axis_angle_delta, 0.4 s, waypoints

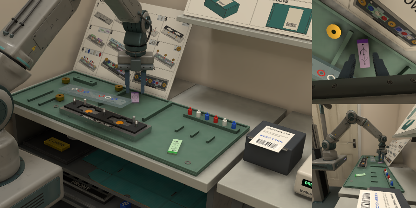R 645 -1 41, 0 -1 -100, 58 -82 1, 37. Camera -497 -769 620, 78 47 -42, 53 -85 4

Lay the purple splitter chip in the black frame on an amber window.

position: -0.1 -0.1 -1.9
